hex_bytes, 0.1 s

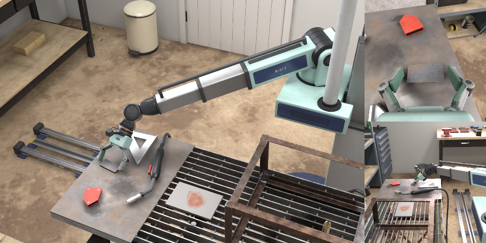R -337 1418 1416, -43 63 -65, -83 0 55, 96. Camera 2235, -2 65 76, 100 4 0

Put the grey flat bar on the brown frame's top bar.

800800800800800800501
